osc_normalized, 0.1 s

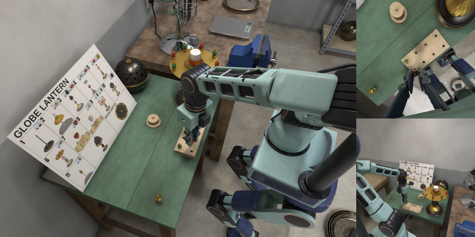R 315 150 87, 1 1 -100, -29 -96 -1, 15. Camera 136 575 799, 29 -54 -79, -88 -48 0

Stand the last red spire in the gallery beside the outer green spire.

[0.046, -0.074, 0.119, 0.000, 0.000, 0.000, 0.84]
